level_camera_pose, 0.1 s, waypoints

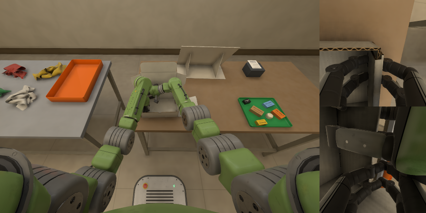R -130 656 554, -87 48 7, -49 -86 -18, 0, tips 19 13 137, 18 18 151, -18 17 150, -18 9 140. L -127 710 470, -14 99 1, -99 -14 -4, 6, tips 18 8 143, 18 -13 145, -18 -14 144, -18 8 143. Base. Head 0 55. Camera 738, 0 82 58, 100 0 0
R467664389413548507451414482000t500500500i500500500m500500500r500500500 L468677367486599501401486496006t500500500i500500500m500500500r500500500 B500500500 E500500

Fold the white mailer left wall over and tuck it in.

R467670387413550505450415483000t499486508i500482494m500483494r500491505 L468679368486599500401486496000t500499499i500501499m500501500r500496498
